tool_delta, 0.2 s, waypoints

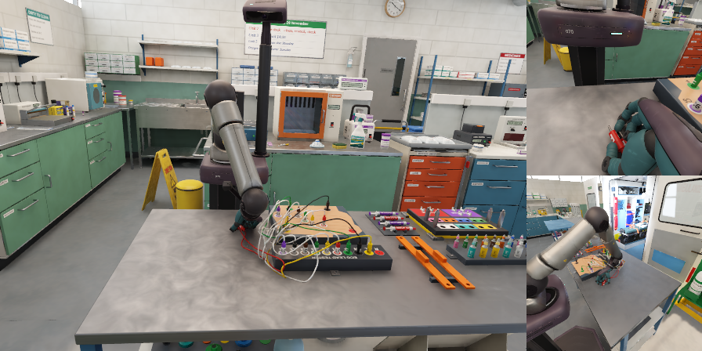R -71 507 997, -47 85 24, 40 -3 92, 8, tips 18 31 107, 18 66 108, 7 44 73, -10 40 66, -22 39 59. Base. Camera 506, 1 30 95, 100 -5 0

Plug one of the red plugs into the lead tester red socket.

R499500504500501500499t500499499i500498499m499500502r500500500l501500499 B500500500
